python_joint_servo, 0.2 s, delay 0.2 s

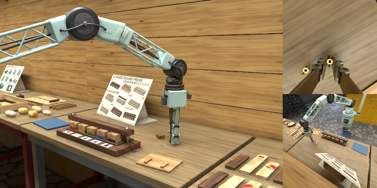R joints 18 67 51 0 62 19, 1032 -325 867, 0 0 -100, -60 -80 0, 20. Torso joints 145. Base. Camera -4 -1063 1306, 73 66 -17, 67 -74 -1
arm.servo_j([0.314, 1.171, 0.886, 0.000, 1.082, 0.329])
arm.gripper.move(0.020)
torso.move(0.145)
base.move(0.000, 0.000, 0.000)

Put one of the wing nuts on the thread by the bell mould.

arm.servo_j([0.308, 1.078, 1.019, -0.001, 1.042, 0.335])
arm.gripper.move(0.012)
